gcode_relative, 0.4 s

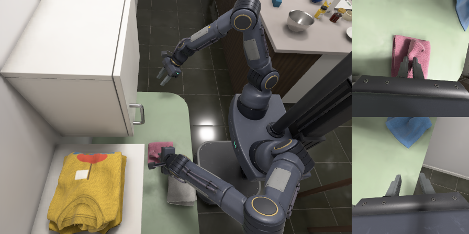R 543 -293 930, 54 22 -81, 38 -93 0, 43. L 545 110 848, 31 -47 -83, 0 -87 49, 10. Base. Camera 564 425 1735, -10 -51 -85, -100 4 9

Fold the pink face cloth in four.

T1 G91 G1 X0.0 Y0.3 Z0.1
T2 G91 G1 X0.1 Y1.2 Z-4.1 A-0.1 B-0.1 C0.0 S5.3
